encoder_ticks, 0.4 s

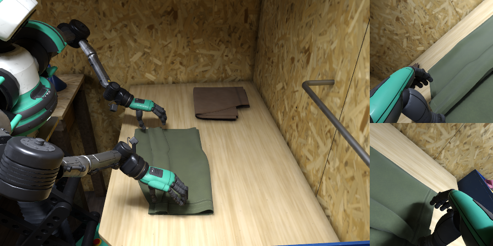R joints 98 48 -129 120 -159 61 -73, 469 -162 53, 14 -2 -99, 99 -7 14, 75, tips 15 1 125, 21 92 126, 4 92 126, -12 93 122, -27 90 109. L joints 62 83 -103 132 -13 -47 98, 402 257 54, 31 -1 -95, -95 6 -31, 76, tips 15 -2 124, 21 -92 125, 4 -92 125, -12 -93 122, -28 -94 108. Torso joints 313. Base. Camera 505 -848 773, 2 84 -54, 100 -4 -2
3166,2594,576,3409,236,2741,1223,75,15,1,125,21,92,126,4,92,126,-12,93,122,-27,90,109,2754,2998,877,3555,1901,1510,3159,76,15,-2,124,21,-92,125,4,-92,125,-12,-93,122,-28,-94,108,313,0,0,2048

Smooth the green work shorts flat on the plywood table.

3179,2531,616,3397,384,2756,1183,88,15,-5,125,21,99,126,4,99,126,-12,100,122,-28,99,105,2824,2937,913,3541,2200,1466,2972,86,15,5,124,21,-99,125,4,-98,125,-12,-99,122,-28,-99,105,313,0,0,2048
